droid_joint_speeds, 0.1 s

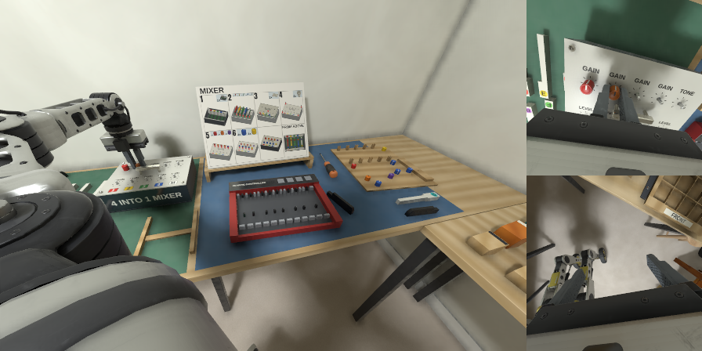R joints 33 101 -12 119 -71 105 -153, 293 -407 247, 0 0 -100, 0 -100 0, 110. L joints 83 98 -87 53 -87 87 8, 221 738 104, 0 0 -100, 80 -61 0, 18. Torso joints 388. Base. Head 40 37. Camera 107 56 455, 61 51 -61, 64 -77 0

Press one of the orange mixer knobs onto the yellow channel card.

[-0.02, -0.01, 0.03, 0.01, -0.01, 0.01, 0.02, 0.00, 0.01, -0.01, 0.01, -0.05, 0.02, 0.02, -0.04, 0.74, 0.002, 0.000, 0.000, 0.00, 0.00, 0.00]
